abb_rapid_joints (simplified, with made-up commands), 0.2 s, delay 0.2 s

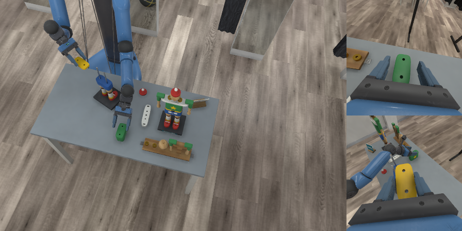R joints -25 30 118 31 -103 160, 529 114 354, 33 70 -63, 90 -43 0, 51. L joints 20 28 66 23 -42 151, 758 399 99, 83 2 -56, 2 -100 -1, 74. Torso joints 593. Base. Camera 1364 791 1637, -44 -6 -89, -24 97 5
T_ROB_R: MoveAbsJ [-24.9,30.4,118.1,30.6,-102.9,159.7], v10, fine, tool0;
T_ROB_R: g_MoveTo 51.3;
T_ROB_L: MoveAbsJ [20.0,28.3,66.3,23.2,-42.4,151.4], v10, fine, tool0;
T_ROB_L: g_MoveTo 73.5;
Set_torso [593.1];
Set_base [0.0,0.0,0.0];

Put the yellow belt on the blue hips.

T_ROB_R: MoveAbsJ [-32.6,37.1,111.4,26.2,-105.7,161.7], v200, fine, tool0;
T_ROB_R: g_MoveTo 41.5;
T_ROB_L: MoveAbsJ [20.0,28.3,66.4,23.1,-42.5,151.5], v10, fine, tool0;
